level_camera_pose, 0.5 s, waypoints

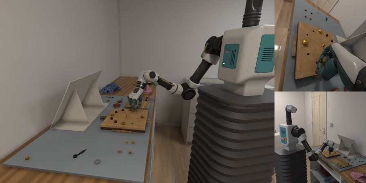R -6 379 889, 0 100 0, -63 0 -77, 3, tips 18 33 106, 18 59 108, 7 45 63, -10 43 56, -22 42 51. Base. Camera 434, 0 28 96, 100 0 0
R499595472500600500437500423003t500500500i500500500m500500500r500500500l500500500 B500500500

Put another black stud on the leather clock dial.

R499598472500600500437500423000t501504498i501493497r500499500l501500500
